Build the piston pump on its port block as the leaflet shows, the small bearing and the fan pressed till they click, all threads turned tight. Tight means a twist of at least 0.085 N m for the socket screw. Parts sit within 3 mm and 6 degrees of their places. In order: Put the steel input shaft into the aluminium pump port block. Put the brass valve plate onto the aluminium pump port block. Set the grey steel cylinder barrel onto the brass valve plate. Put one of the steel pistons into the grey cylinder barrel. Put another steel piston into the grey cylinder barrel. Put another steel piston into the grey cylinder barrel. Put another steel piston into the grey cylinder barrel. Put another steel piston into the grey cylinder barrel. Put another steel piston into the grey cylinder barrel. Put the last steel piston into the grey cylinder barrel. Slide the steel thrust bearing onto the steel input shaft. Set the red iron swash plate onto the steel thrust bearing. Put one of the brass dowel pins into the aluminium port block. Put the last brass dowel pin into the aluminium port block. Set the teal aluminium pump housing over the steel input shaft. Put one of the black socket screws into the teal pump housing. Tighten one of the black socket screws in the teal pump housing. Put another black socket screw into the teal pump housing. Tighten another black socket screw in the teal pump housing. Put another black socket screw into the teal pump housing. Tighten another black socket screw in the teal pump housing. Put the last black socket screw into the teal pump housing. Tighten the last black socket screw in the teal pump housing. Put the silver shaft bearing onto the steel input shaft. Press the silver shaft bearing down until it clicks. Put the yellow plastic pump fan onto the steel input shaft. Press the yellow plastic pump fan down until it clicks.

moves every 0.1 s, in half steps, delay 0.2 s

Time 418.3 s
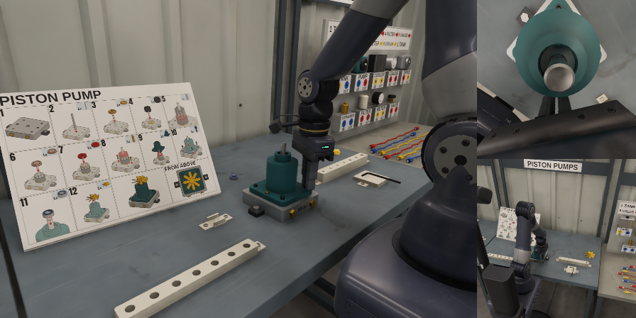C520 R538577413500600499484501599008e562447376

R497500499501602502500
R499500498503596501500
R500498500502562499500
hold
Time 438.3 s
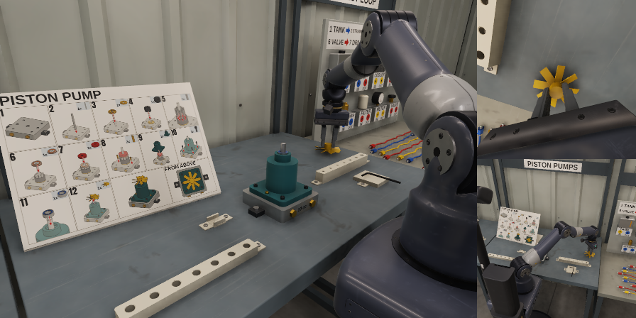C520 R577580510499600499401499516025e578489431

R453448418500506500500
R445456402500506500500
R441458393498506501500
R441456393498506501500
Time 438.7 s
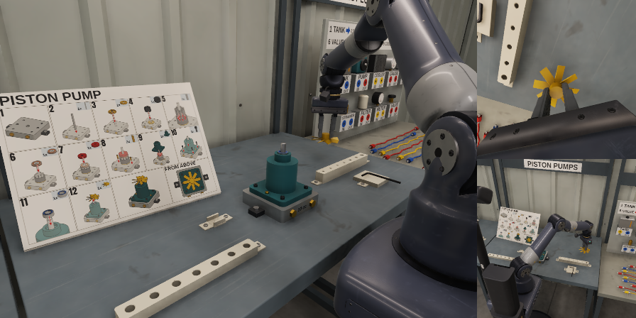C520 R569570497500600500402500519025e575476422

R442458395498506501500
R439458394498506501500
R439458394500506500500
R441458393500506500500
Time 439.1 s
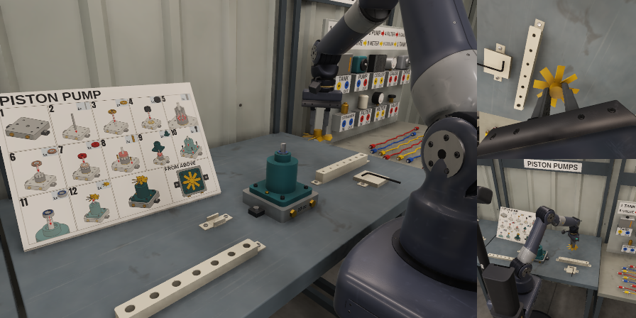C520 R556561474499600500403500524025e570459405

R441458393498506501500
R440458396498506501500
R440458396498506501500
R440458396498506501500
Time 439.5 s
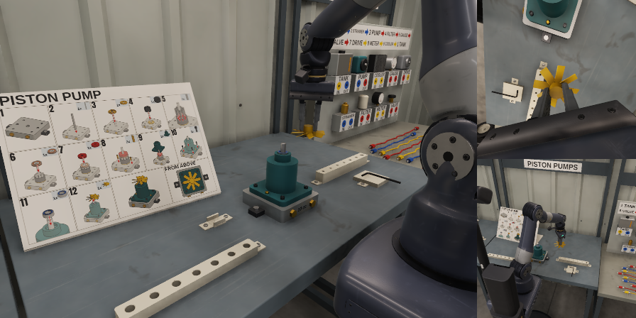C520 R541551448500600500404500529025e568447380

R441458398498506501500
R443460403498506501500
R450470416498506501500
R460484433
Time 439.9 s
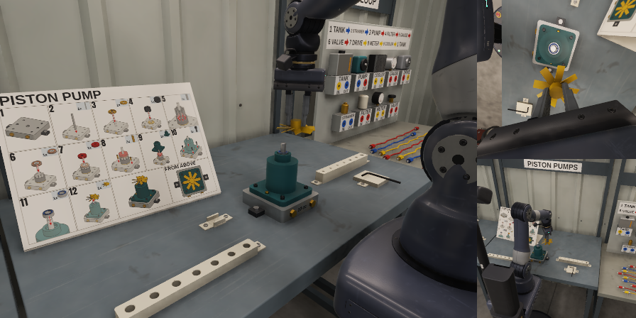C520 R529543428500600500405500532025e570443367

R474506457498502501500
R486526476
R494522492
hold
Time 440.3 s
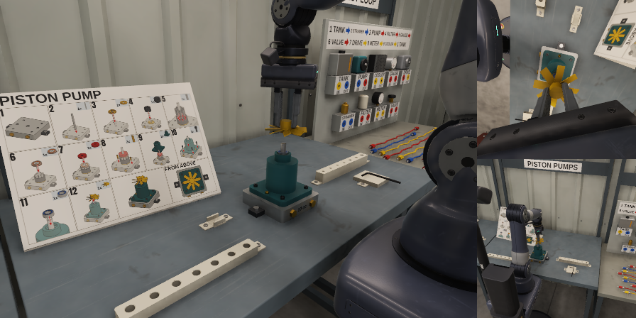C520 R522543415500600499406500535025e571442360

hold
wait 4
R501500502
hold
hold
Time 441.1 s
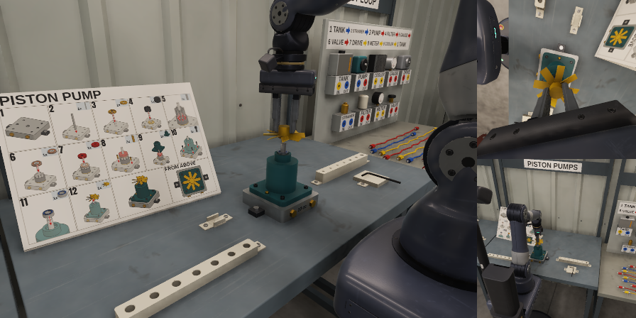C520 R521544415500600499406500535025e571442360

hold
R503510501
R503520501
R503522501500502500500
R500518500
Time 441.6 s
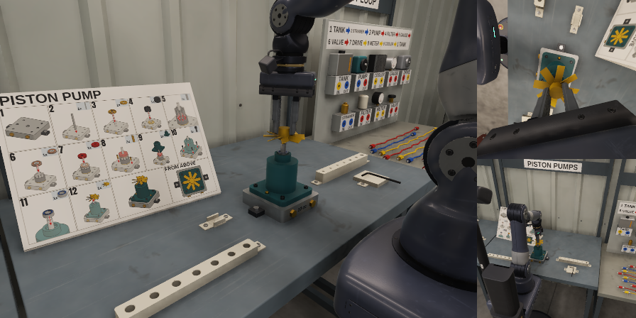C520 R522545415500600499406500535025e571442361

hold
R502502499
hold
hold
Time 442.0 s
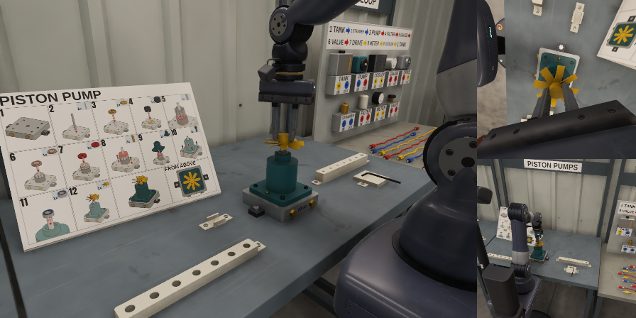C520 R521548415500600499407500536025e569443362

R500508500
R500516500
R500512500
hold
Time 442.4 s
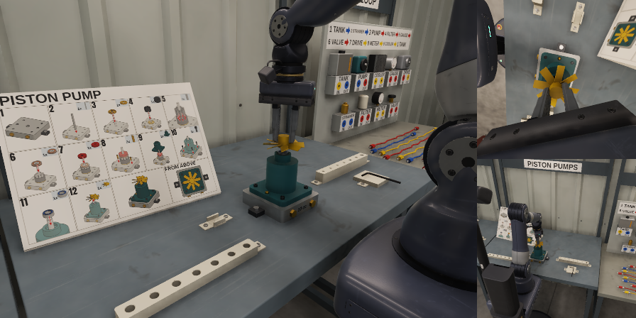C520 R521550415500600499407500536025e569443363

hold
R502500499500500500510
R502500499500500500508
hold
hold
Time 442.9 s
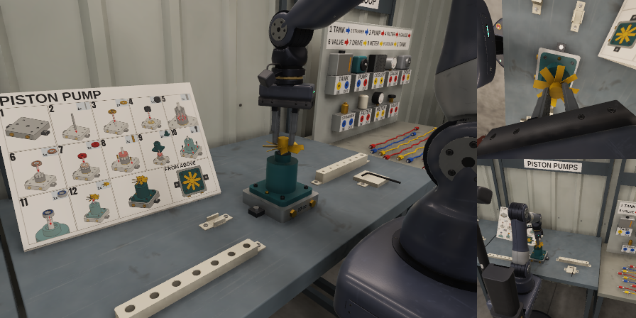C520 R521551415500600500407500536032e568443363

R500494500
R500482500
R503474501
R503476501
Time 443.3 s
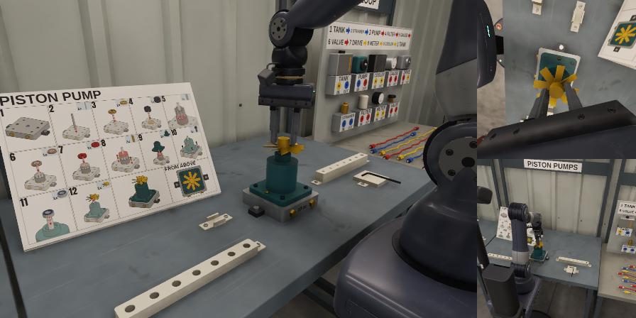C520 R521550415500600499407500536033e568443363

R500484500
R500492500
hold
hold
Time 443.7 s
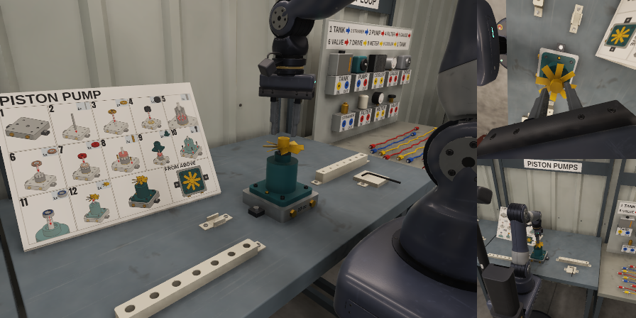C520 R521545415500600500407500536033e570442361

R502500499499500498475
hold
hold
hold
hold
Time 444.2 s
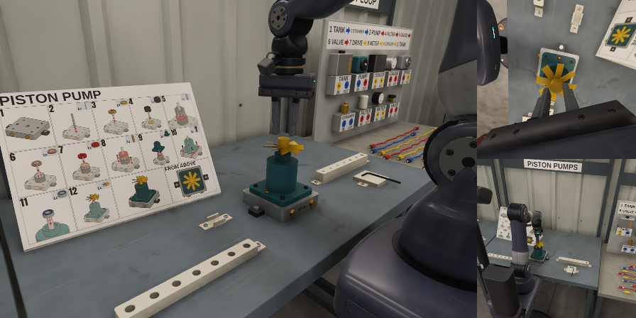C520 R521545415501600499407501536021e570442361

hold
R501504502
R501514502
R502516499
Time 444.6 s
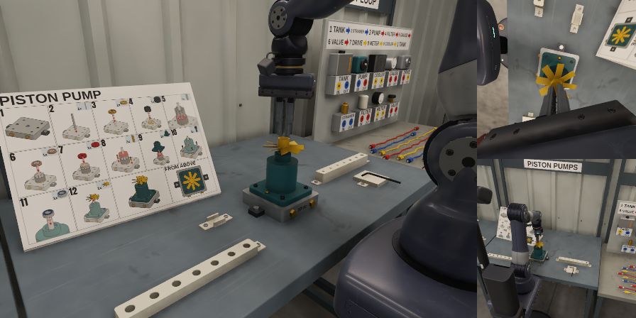C520 R521545415501600499407501536006e570442361

hold
hold
hold
R502508499
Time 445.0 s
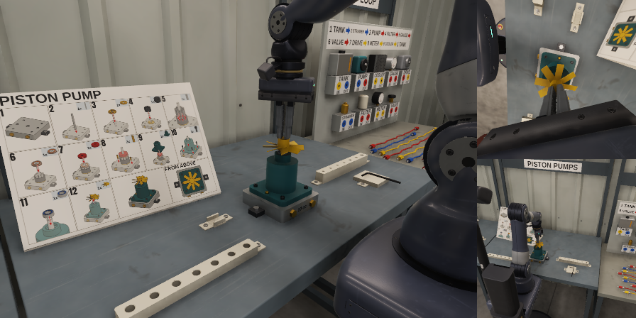C520 R521547415501600499407501536006e569443362

R502512499
R502516499
R502520499
R502524499
R502528499
R502530499
R502534499
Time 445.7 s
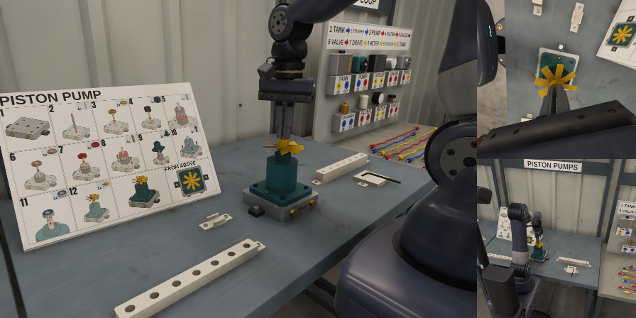C520 R521547415500600500407500536006e569443362

hold
hold
R502510499
R502486499
R504460498
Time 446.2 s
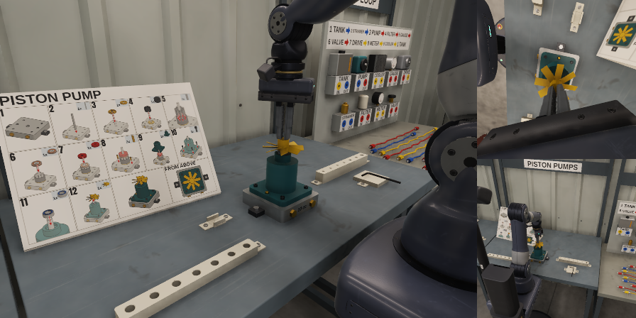C520 R521548415501600499407501536006e569443363

R505440493501500502540
R522440476501500502540
R537446457500500500540
R552456443500500500540
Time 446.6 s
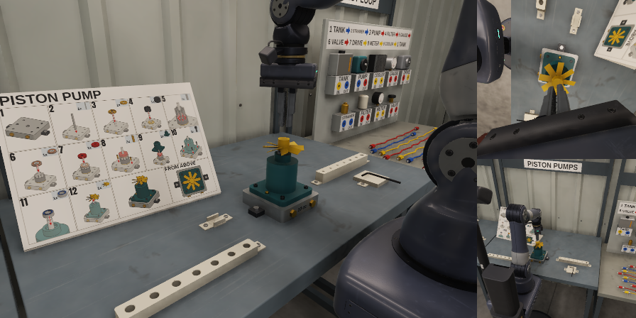C520 R523537412500600499407500536014e575442356

R556466437500500500540
R549476445500500500540
R533484464497500499538
R518492482497500499500
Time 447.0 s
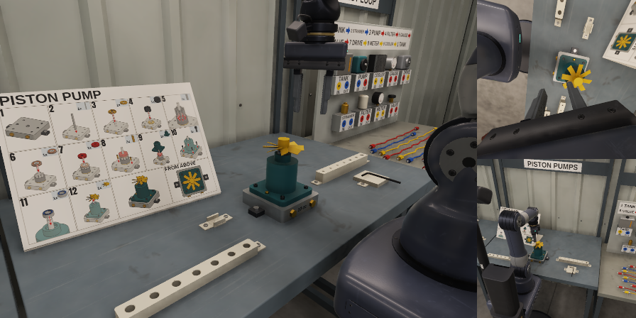C520 R533530401500600500407500536046e586442344

hold
hold
hold
hold
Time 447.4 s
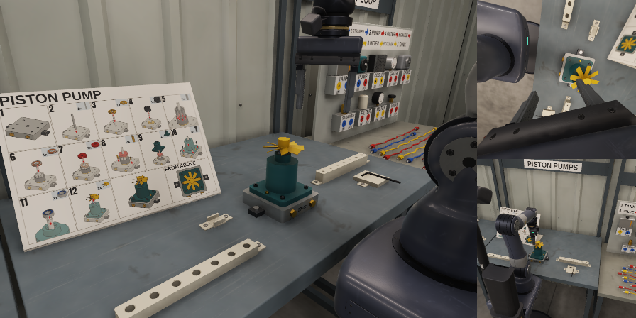C520 R536528398500600499407500536079e591443339

hold
hold
hold
hold
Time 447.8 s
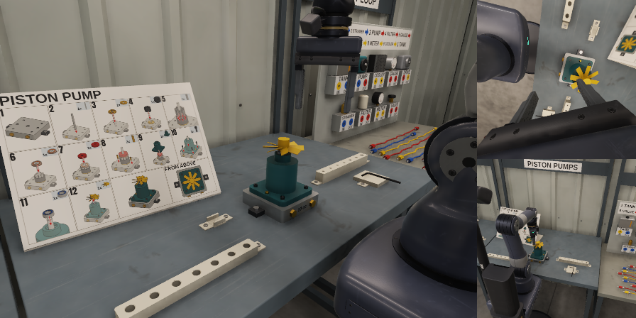C520 R536528398500600499407500536079e591443339

hold
hold
hold
hold
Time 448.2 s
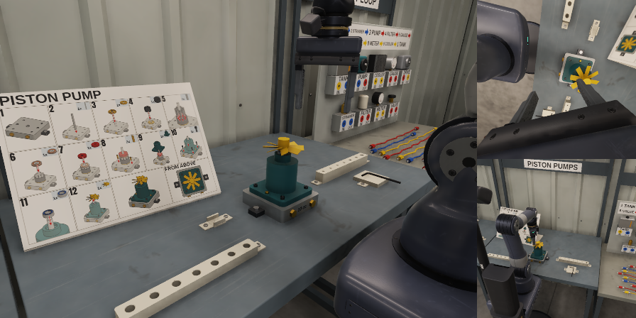C520 R536528398500600499407500536079e591443339

done
